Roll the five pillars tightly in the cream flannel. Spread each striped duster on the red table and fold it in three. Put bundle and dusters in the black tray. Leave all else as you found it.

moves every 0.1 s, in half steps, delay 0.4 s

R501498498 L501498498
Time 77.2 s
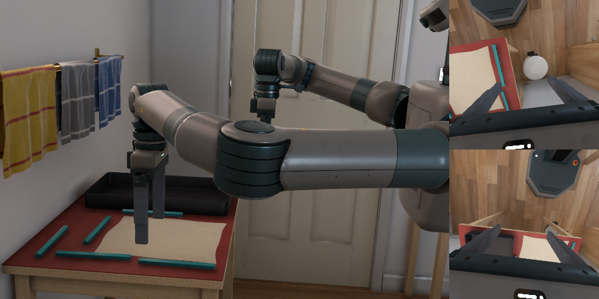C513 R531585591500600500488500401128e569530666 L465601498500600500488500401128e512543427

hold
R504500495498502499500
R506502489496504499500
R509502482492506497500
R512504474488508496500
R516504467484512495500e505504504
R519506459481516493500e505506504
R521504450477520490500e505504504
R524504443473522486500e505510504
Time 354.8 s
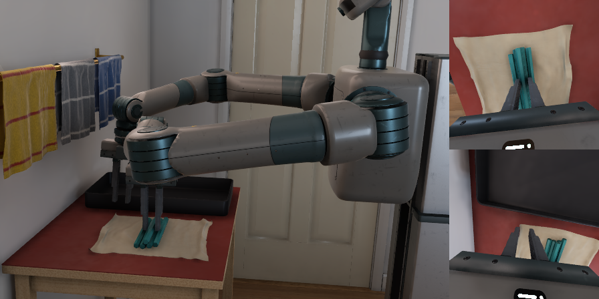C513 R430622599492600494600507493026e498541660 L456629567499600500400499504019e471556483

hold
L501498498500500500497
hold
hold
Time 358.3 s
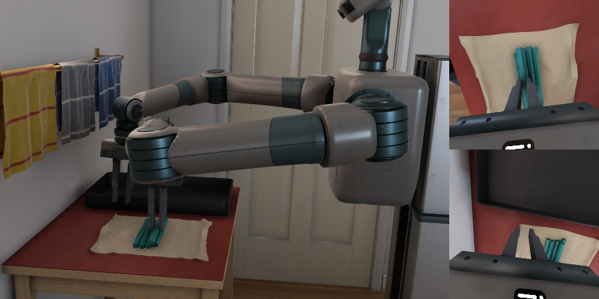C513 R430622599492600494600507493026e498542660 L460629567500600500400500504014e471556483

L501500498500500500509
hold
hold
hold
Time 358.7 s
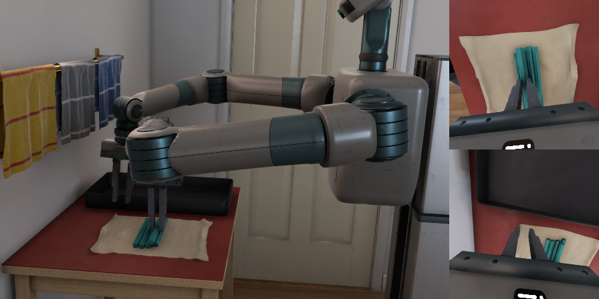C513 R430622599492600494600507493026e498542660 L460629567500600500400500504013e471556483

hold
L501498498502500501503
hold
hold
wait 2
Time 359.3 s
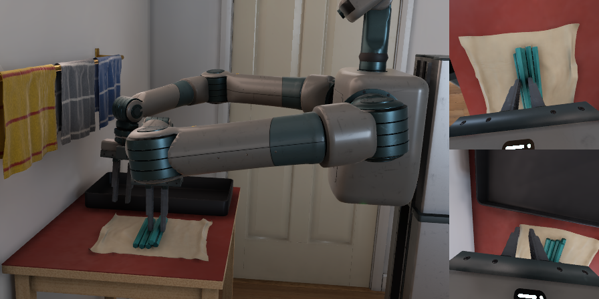C513 R430622599492600494600507493026e498542660 L460629567500600500400500504022e471556483

hold
R501500496 L503484500
R502502491501500498496 L501472498
R501504486502500497500 L488464493
R502506481 L473466486
R500508480504500495500e483500467 L456478479500502500500
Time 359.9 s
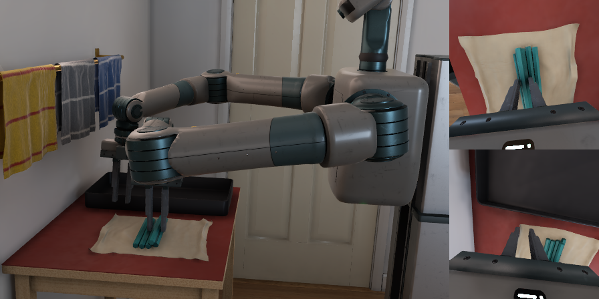C513 R430622599492600494600507493026e498542660 L460629566499600500400499504025e471556482

R503510480505500494500 L444488474
R502510478508498493500 L436496468
R503510480508498493500 L433500466500500500497
R502510481506498495500 L432500467
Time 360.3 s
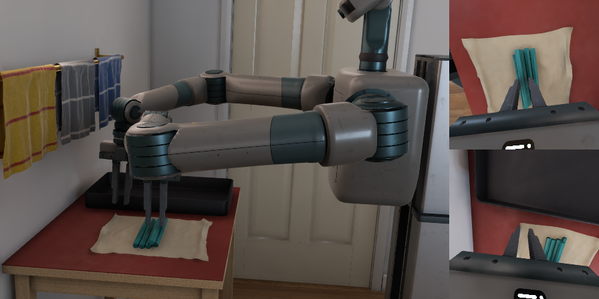C513 R430622597494600494600506494022e496542658 L458625566499600500400499504025e471554481

R501510483505500494500 L432500467
R502512484 L433500469
R502514484 L433504469
R501516486 L438514472
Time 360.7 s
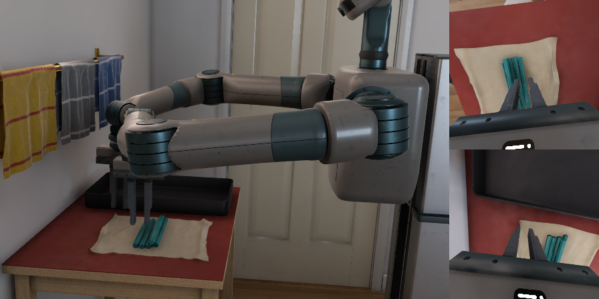C513 R430624594497600498600502494022e494542652 L448624561500600500400500505022e471552479

R500518487 L444526477
R500514490 L456530481
R501512493 L470528487
L483518492
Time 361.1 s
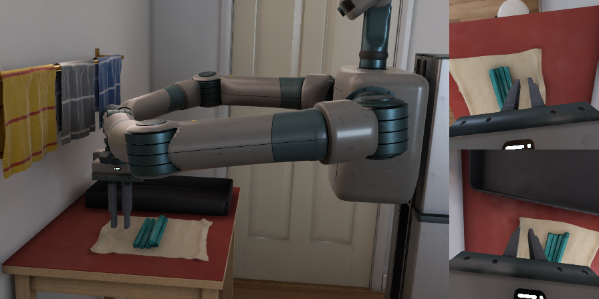C513 R430627591500600500600500494022e492543648 L436624556500600500400500505022e471552478

R502502497
hold
L501498498500502500500
hold
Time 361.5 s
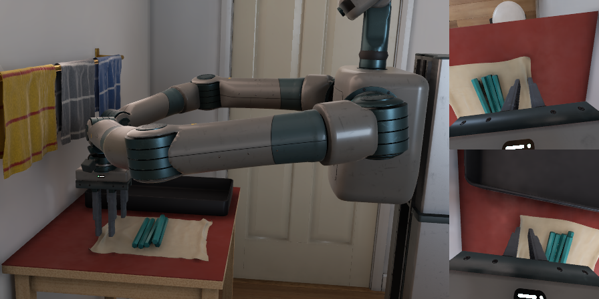C513 R429630589500600500600500494022e491545646 L428629553500600500400500505022e471555479

hold
hold
hold
hold
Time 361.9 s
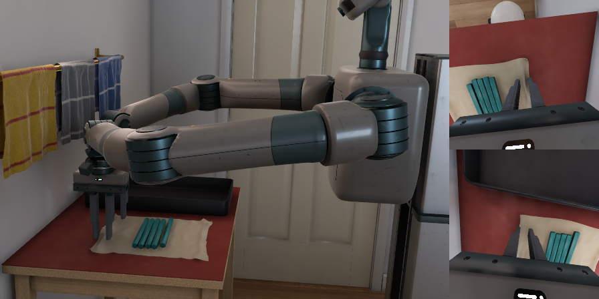C513 R429630589500600500600500494022e491545646 L427630552500600500400500505022e471555479

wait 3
R511498499500500500497 L511498499500500500497
R522498497501500498493 L522498497500500500493
R535496497500500497500 L538498497500500497500e501498488
R546496495501500496496 L549496495499500494496
R552496495499502494500 L555496494
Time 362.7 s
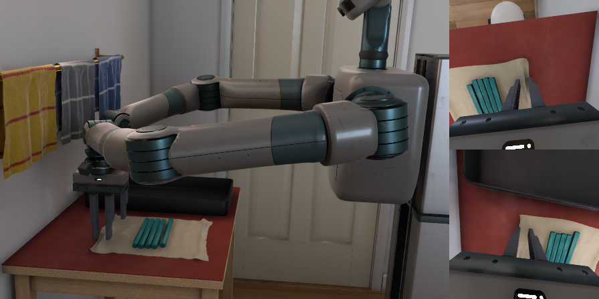C513 R429630589500600500600500494020e491545645 L427630552500600500400500506020e471555479

R555498494499502494500 L556498493499500494497
R551504494499502494500 L552504492499502494500
R545510494499500494497 L548510494
R534514496e502506504 L535514497501500496500
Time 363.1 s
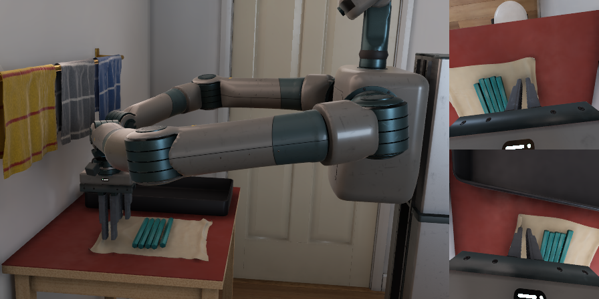C513 R435630588502600500600498494011e492545648 L433630552502600500400502506011e471555477

R522516497 L522518497
L514512498
hold
R504500501 L503500500500500500497
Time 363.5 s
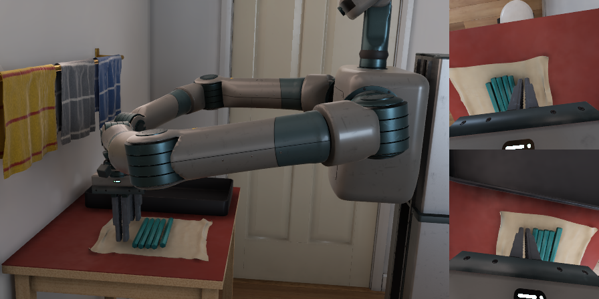C513 R443631587505600500600495494006e493545651 L441631551504600500400504506006e472556473

hold
R503500500 L503500500500500500507
R503500500500500500497
hold
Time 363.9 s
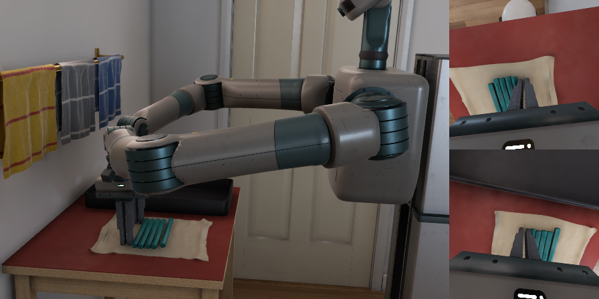C513 R445633587505600500600495494006e494546652 L443633550505600500400505506006e472558472

R503500500500500500507
hold
hold
R500500500
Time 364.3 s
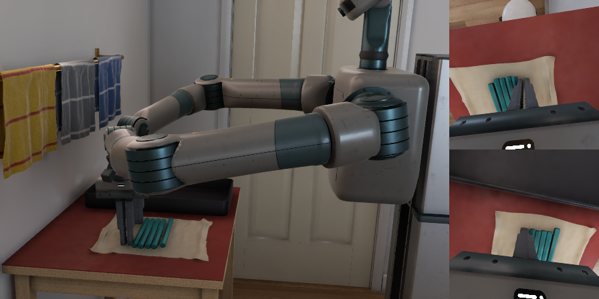C513 R445633587505600499600495494000e494546652 L443633551505600500400505506006e472558472

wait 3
R504500501500500500506 L503500500500500500504
R507500501500500500514 L506498499500500500511
R510500500 L508500499
R511500499500500500508 L511500499500500500507
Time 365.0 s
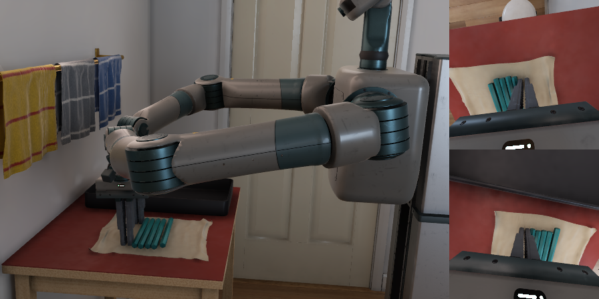C513 R445633587505600499600495494004e494546652 L443633551505600500400505506006e472558472

R514500498 L513498500
R514500498500500500507 L513500500500500500507
R516500499 L513498500
R513500500500500500508 L511500499500500500507
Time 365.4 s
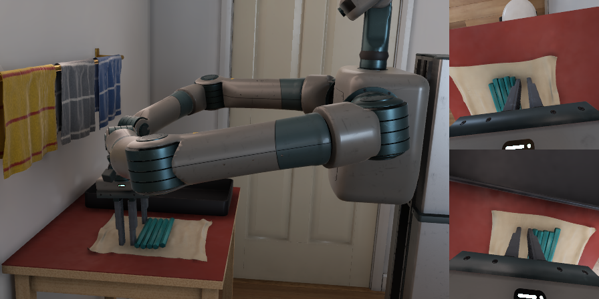C513 R445633587505600499600495494018e494546652 L444633550505600500400505506017e472558472

R513500500 L514498498
R513500500501500498506 L513498500498500499506
R514500498 L513498500
R514500498500500500505 L511498499500500500505
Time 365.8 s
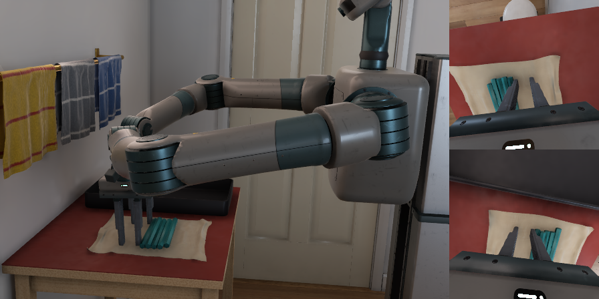C513 R448633587505600499600495494041e494546653 L446633550504600500400504506038e473558471

R513500500500500500500 L511500499
R511500499 L510500497
R510500500 L508498499
R508500499
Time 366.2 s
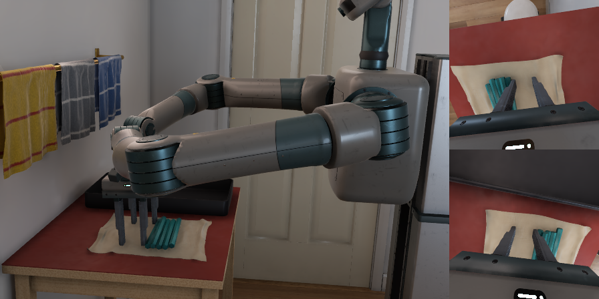C513 R449633587505600500600495494047e495546654 L447633550505600500400505506044e473558471

hold
R504500498501500498503 L503498500500500500503
R503500500
L503500500500500500497
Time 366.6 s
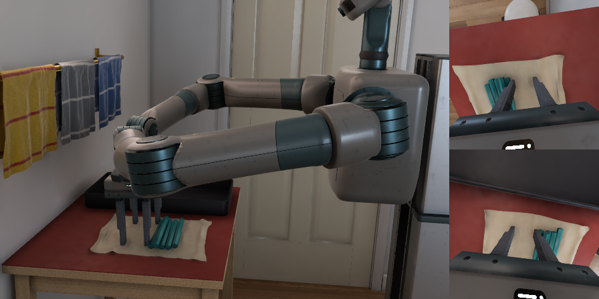C513 R450633587505600500600495494052e495546655 L448633550504600500400504506049e473558470

R503500500498500499500
hold
hold
hold
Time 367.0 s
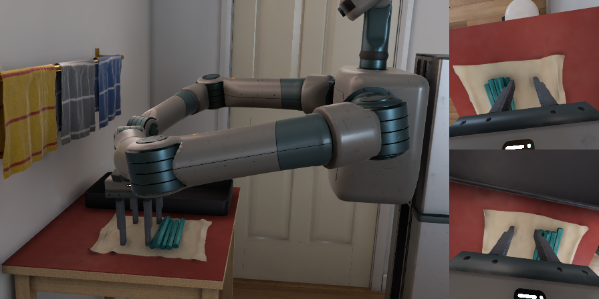C513 R451633587505600500600495494055e495545655 L449633550504600500400504506052e473558470

hold
L503498500501500498503
hold
hold
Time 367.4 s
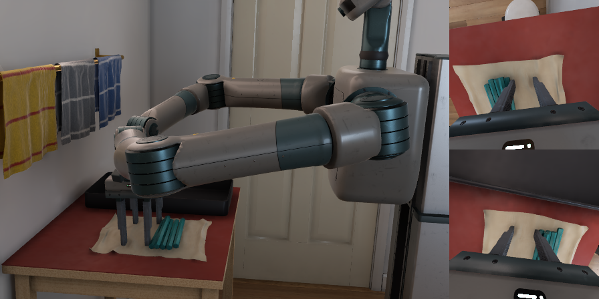C513 R451633587505600499600495494055e495546655 L449633550504600500400504506049e473558470

L501500498500500500497
hold
L500492500498500499504e498490506
L500482500
L502468501500500500505
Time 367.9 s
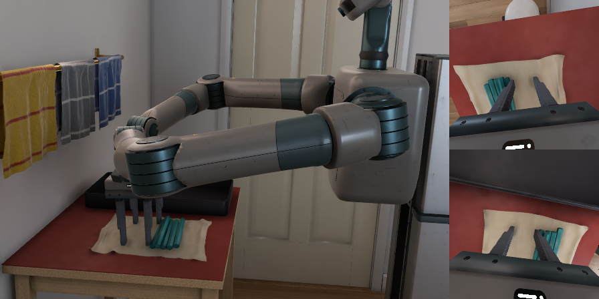C513 R451633587505600499600495494055e495546655 L449633550505600500400505506050e473558470

L506458499
L520462500500500503510
L538476499
L553490500499500504510
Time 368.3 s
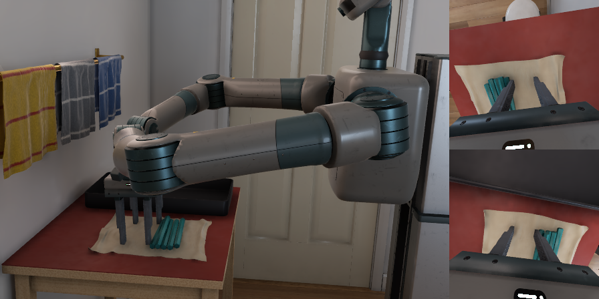C513 R451633587505600499600495494055e495546655 L449631550505600500400505506058e473557470

L561498499499500504500
L566500500501500506509
L566502500
L558508500500500503500
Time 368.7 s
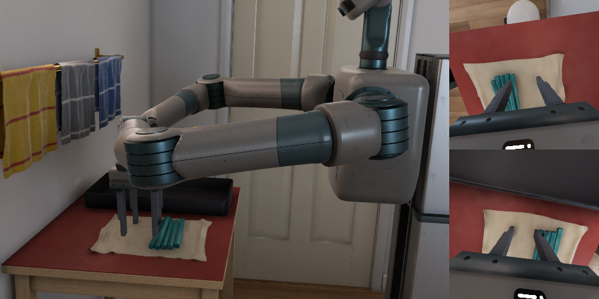C513 R451633587505600499600495494055e495546655 L452626550504600500400504506078e472554469

L546522500500498503500
L531532499
L518534499e502518501
L508526499500500500503
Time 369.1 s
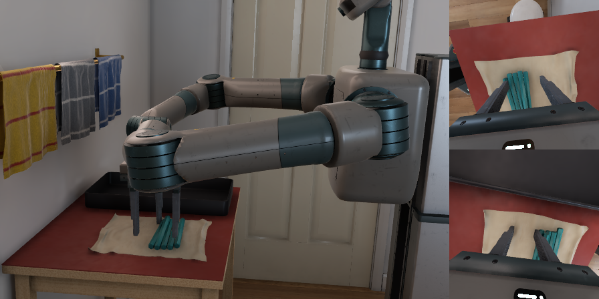C513 R451633587505600499600495494055e495546655 L463626550501600500400501506087e473555466

hold
hold
L502500501
L502500501500500500497
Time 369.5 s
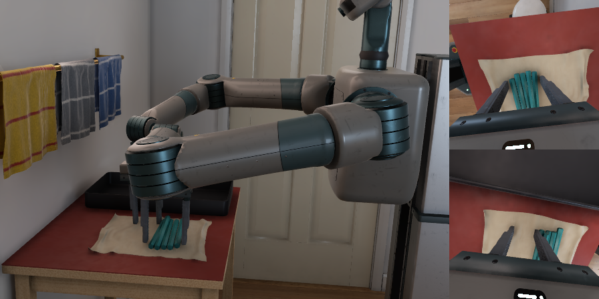C513 R451633587505600499600495494055e495546655 L467632550499600500400499505087e474558466

hold
hold
hold
hold
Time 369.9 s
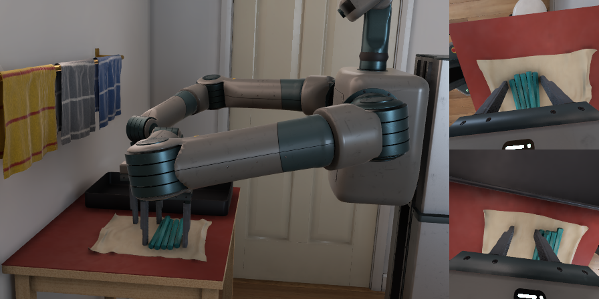C513 R451633587505600499600495494055e495546655 L467633550500600500400500505087e474558466

L501498498500500500497
L500498500
L498498499500500500497
L497498500
L497498500500500500497
L497498500
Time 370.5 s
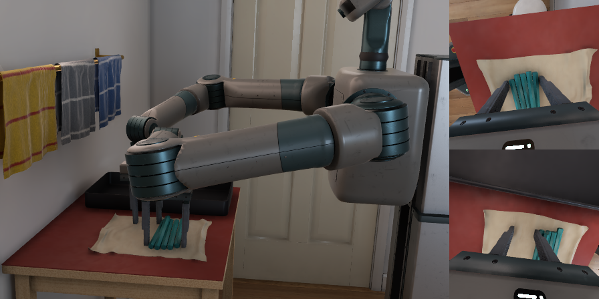C513 R451633587505600499600495494055e495546655 L467633550500600500400500505084e474558466

L497498500500500500497
L497498500
L497498500500500500497
L497498500
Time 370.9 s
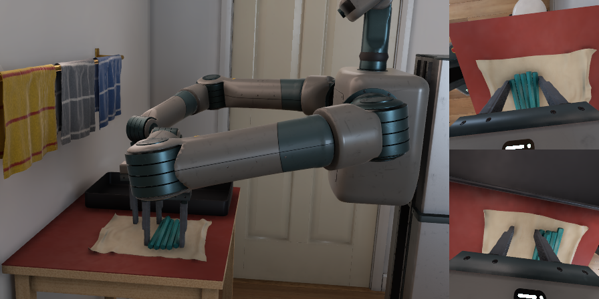C513 R451633587505600499600495494055e495546655 L467633550500600500400500505078e474558466

L497498500500500500497
L500498500
L500498500502500501497
hold
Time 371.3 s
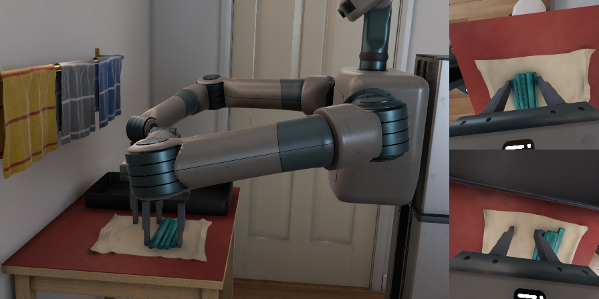C513 R451633587505600499600495494055e495546655 L466633550500600500400500505072e473558466

L501498498500500500497
hold
L503498500500500500497
hold
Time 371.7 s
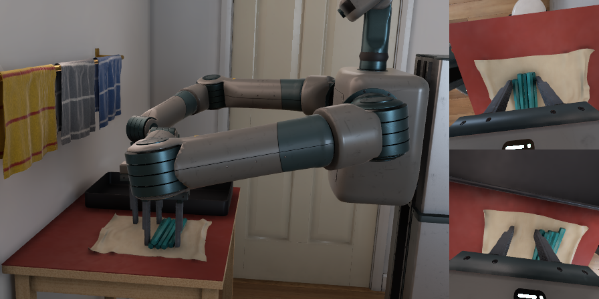C513 R451633587505600499600495494055e495546655 L466633550500600500400500505067e474558466

L502500501500500500497
hold
hold
L501498498
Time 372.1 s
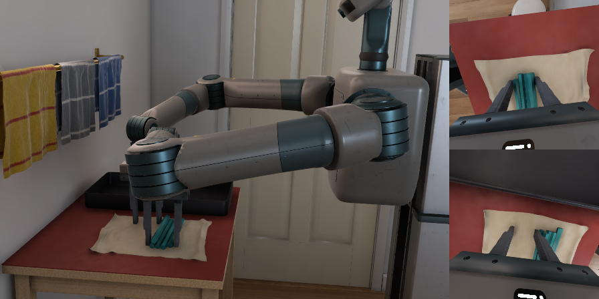C513 R451633587505600499600495494055e495546655 L466633550500600500400500505061e474558466

hold
hold
L500498500499500502503
hold
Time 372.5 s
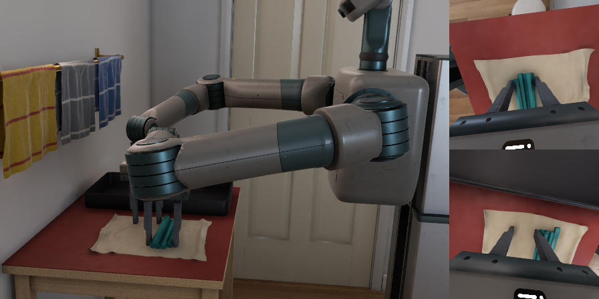C513 R451633587505600499600495494055e495546655 L466633551500600500400500505058e473558466

hold
L503498500500500500497
hold
hold
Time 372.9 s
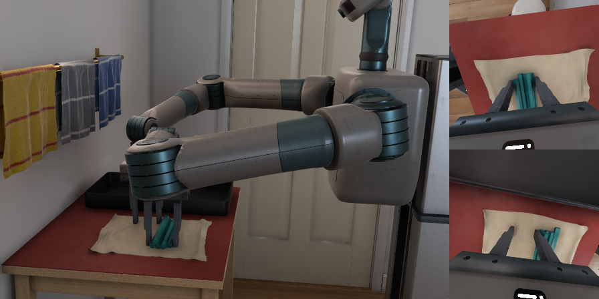C513 R451633587505600499600495494055e495546655 L466633550500600500400500505061e473558466

hold
L500498500500500500497
L498498499500502500496
L497498500502502501508
